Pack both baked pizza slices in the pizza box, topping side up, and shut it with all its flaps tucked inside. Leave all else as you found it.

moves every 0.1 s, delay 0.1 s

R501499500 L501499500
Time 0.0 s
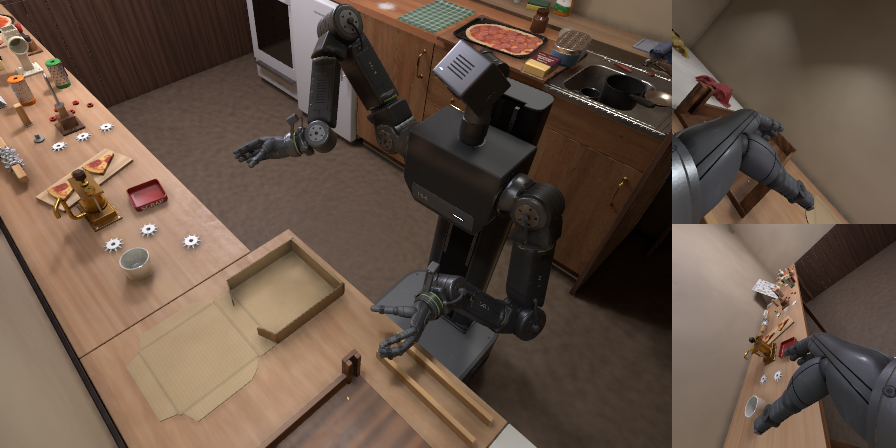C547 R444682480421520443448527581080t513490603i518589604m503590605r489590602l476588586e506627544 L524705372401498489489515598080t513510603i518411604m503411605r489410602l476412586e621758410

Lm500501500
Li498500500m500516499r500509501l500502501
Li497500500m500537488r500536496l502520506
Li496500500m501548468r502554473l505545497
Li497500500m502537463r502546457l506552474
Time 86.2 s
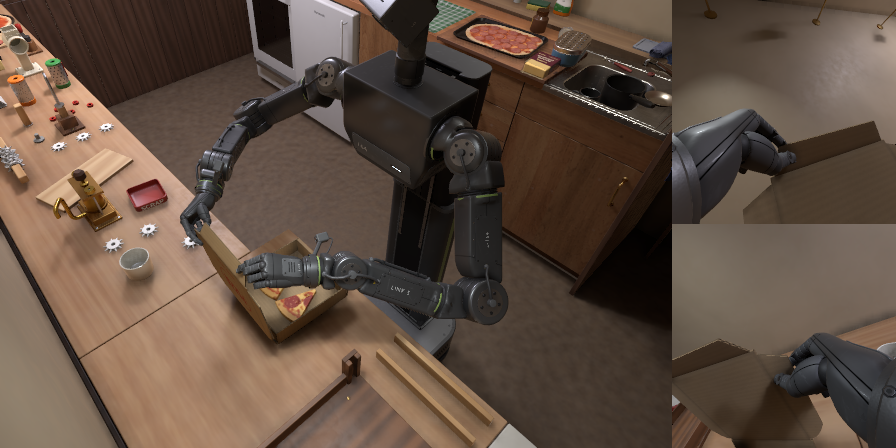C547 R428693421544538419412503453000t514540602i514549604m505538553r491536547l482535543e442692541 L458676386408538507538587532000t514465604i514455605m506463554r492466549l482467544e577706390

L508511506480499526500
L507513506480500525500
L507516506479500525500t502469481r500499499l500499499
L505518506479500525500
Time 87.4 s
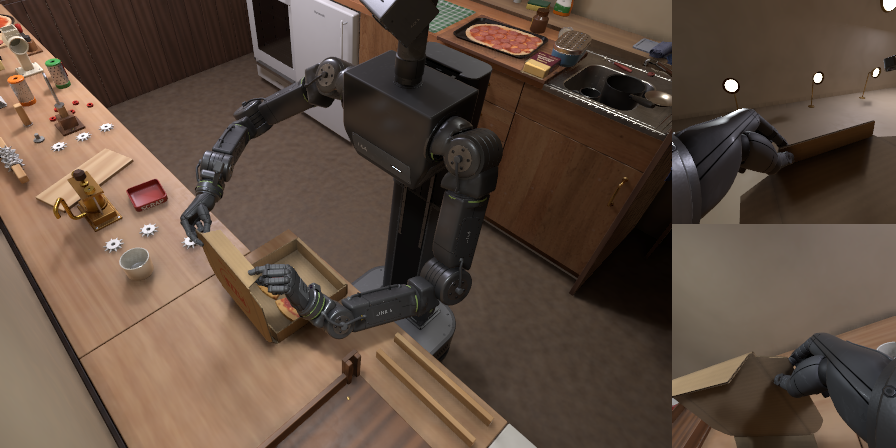C547 R428694421544538419412503453000t513539603i514548604m505538553r491536547l482535543e442692541 L461683388401487500487599489000t512463603i513449606m506462552r492464547l482465542e568721413

L501490501506500493500t500501500i500503499
L501490501506500493500t500503500i500501499
L501490501506500493500t500512501i500494499m500500502r500500502l500500502
L503490500506500493500t500508501i500498499r500500503
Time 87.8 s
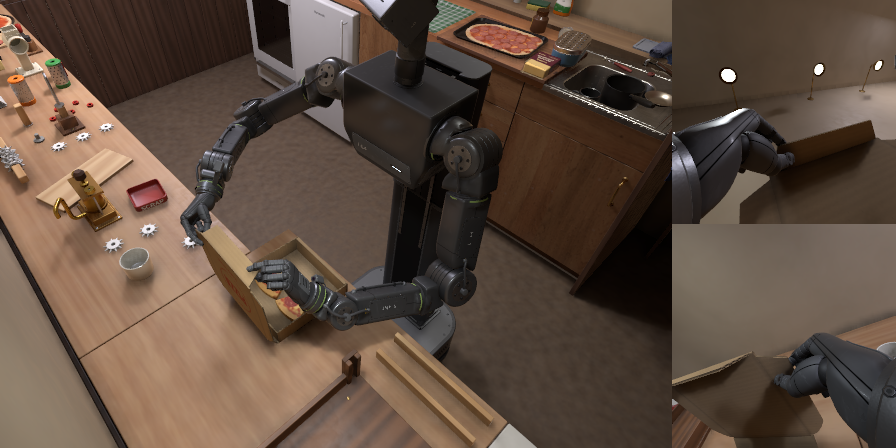C547 R428694421544538419412503453000t513539603i514548604m505538553r491536547l482535543e442692541 L461680389400494500494600496000t512466603i513448605m506462552r492465547l482465543e570721412

L512490496508500491500t500511501i500493499m500501505r500501503l501503503
L522491491510500488500t500506501i500495500m500501507r500501505l500501503
L531495484515501485500t500510501i500490500m500501504l501502503
L535500480521503482500t501505500i500496500m500500505r500500504l500500504
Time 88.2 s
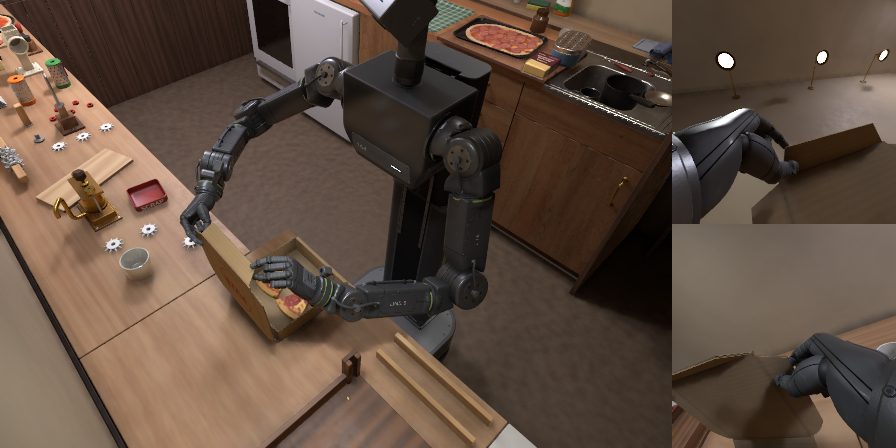C547 R428694422544538419412503453000t513539603i514548604m505538553r491536547l482535543e442692541 L466678386400506500506600506013t512477605i513440605m506463559r492466552l482467546e579718407

L529506478528505482500t501506500i500498501m500500503
L520510478534506482500t500504500r500500502
L511514478538506483500t500503500l500500501
L506516478540507483500
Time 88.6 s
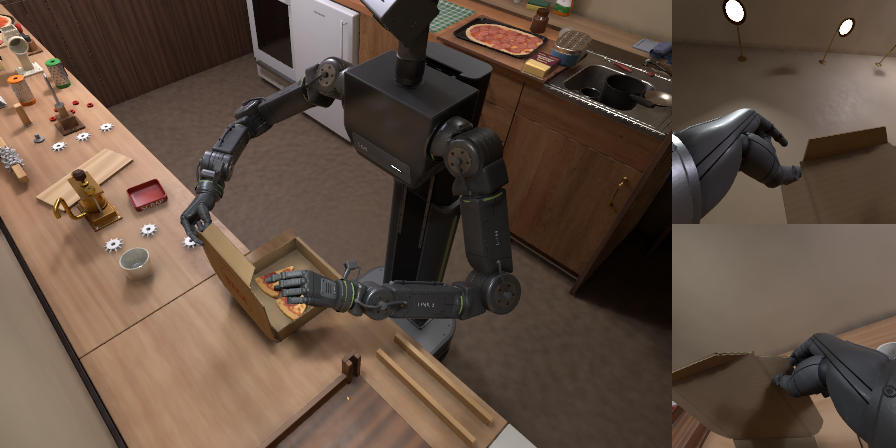C547 R428694421544538419412503453000t513539603i514548604m505538553r491536547l482535543e442692541 L473681380403523512526589537020t513483605i513438606m506463562r492466555l482467549e591711398

L504518477541507483500t500501500
L503519477541507483500
L503518479538506484500
L503516481533505486500
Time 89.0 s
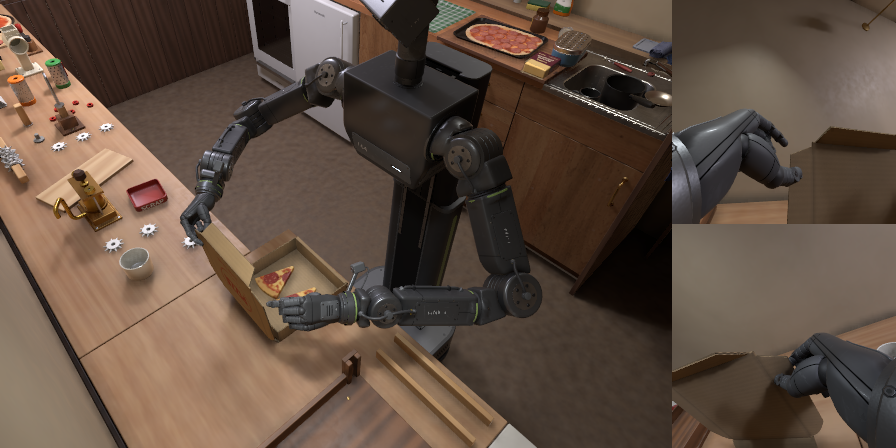C547 R428694421544538419412503453000t513539603i514548604m505538553r491536547l482535543e442692541 L474688373410530532544559568020t513483605i513438606m506463562r492466555l482467550e596700388

L503511486523503490500
hold
hold
hold
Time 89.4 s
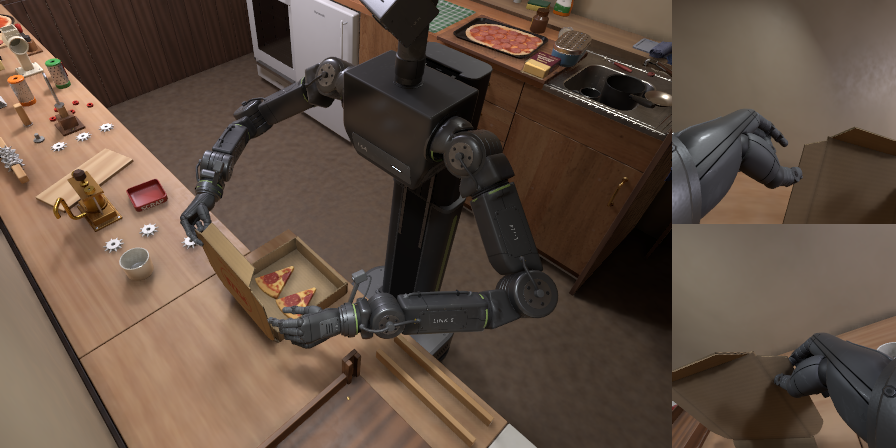C547 R428694421544538419412503453000t513539603i514548604m505538553r491536547l482535543e442692541 L475691370413530540550541577020t513484605i513438606m506463562r492466555l482467550e598692383

hold
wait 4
L500499502
hold
hold
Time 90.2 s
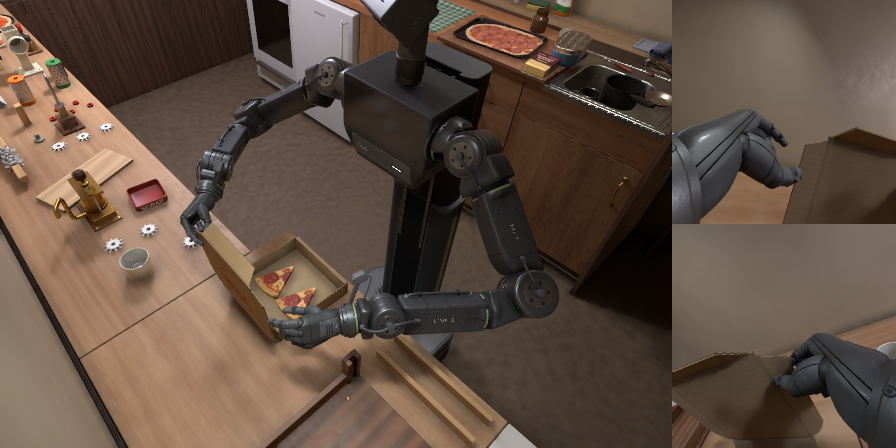C547 R428694421544538419412503453000t513539603i514548604m505538553r491536547l482535543e442692541 L475690370414530540550540577020t513484605i513438606m506463562r492466555l482467550e598692383

L501499501
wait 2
L498501499508501493500
L494504498516501486500
L492506496524501478500e489451471
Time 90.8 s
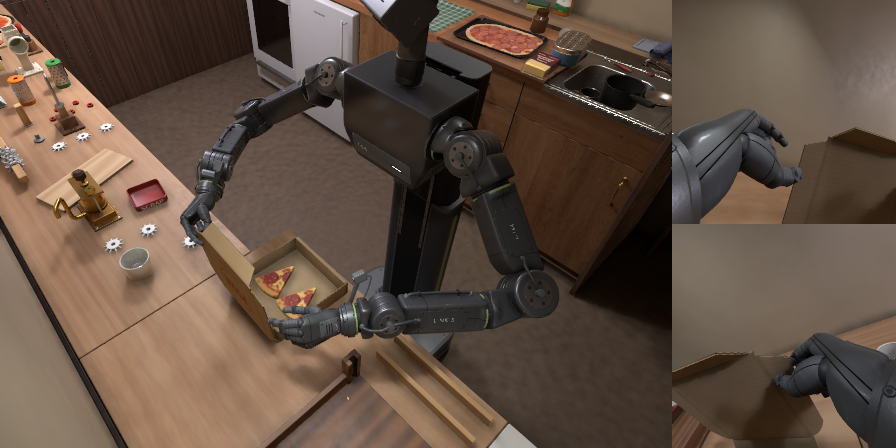C547 R428694421544538419412503453000t513539603i514548604m505538553r491536547l482535543e442692541 L475691370415531542551536578020t513484605i513438606m506463562r492466555l482467550e597689381

L490508497528501474500t500498500i500502500e484447471
L488507503524500477500e481461478
L485506511517500484500t500497500i500504500
L481504520509500491500t500496499i500505499
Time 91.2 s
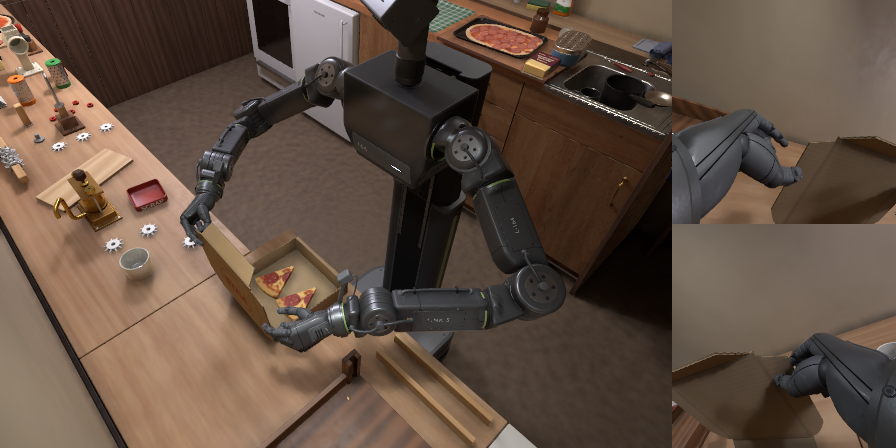C547 R428694421544538419412503453000t513539603i514548604m505538553r491536547l482535543e442692541 L471693370423538552557501582018t513482605i513439606m506463562r492466555l482467550e592677373

L479502525t501489498i501512497m500500499r500500499l501500499
L484501520t500496500i500505500m499500500r499500500l500500501
L491500513t500498501i500503501
Lt499499501i499500501r500500501l500500501
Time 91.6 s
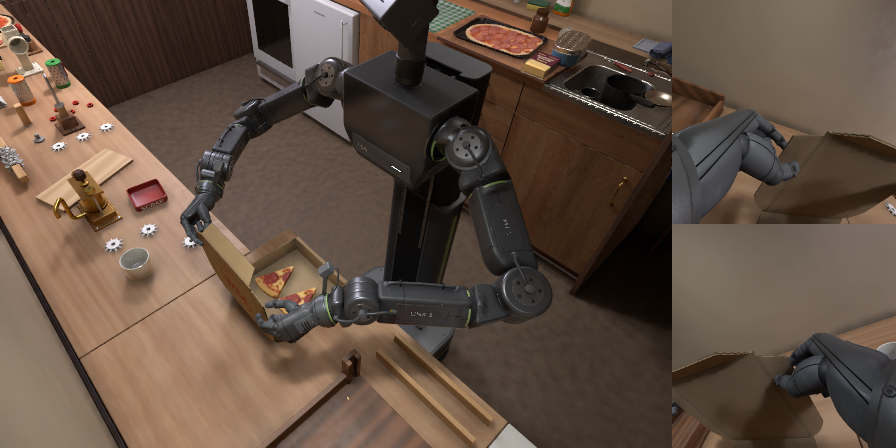C547 R428694421544538419412503453000t513539603i514548604m505538553r491536547l482535543e442692541 L465694376426539554556493582007t513475604i513448605m505463562r492466555l482467550e586680374

L499499503500500500500t499497500i500505500m500500501
Rt504526484 L500499501t500495500i501506500
Lt500495500i501505500
Lt500495500i501505500
